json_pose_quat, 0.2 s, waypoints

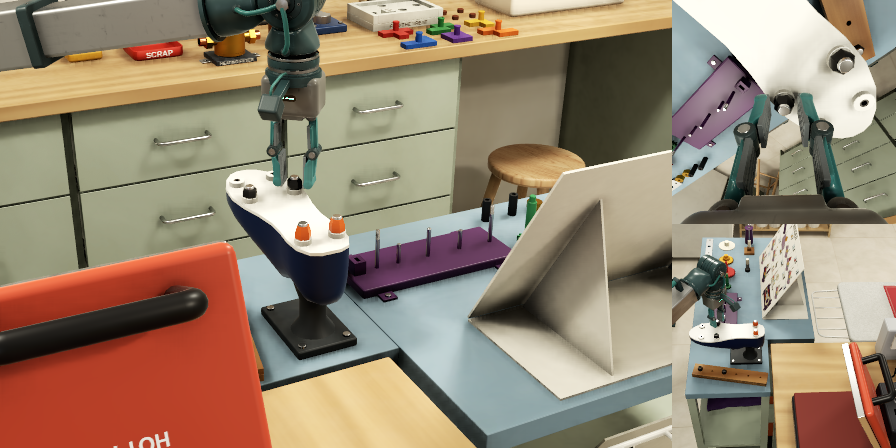R 702 -564 171, 0 0 -100, -77 63 0, 26. Base. Camera 215 -1620 667, 41 80 -44, 89 -46 1
{"arm": {"position": [0.702, -0.564, 0.171], "rotation": [0.001, 0.428, -0.904, 0.001], "gripper": 0.026}, "base": [0.000, 0.000, 0.000]}

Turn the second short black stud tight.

{"arm": {"rotation": [0.001, 0.705, -0.709, 0.001]}}
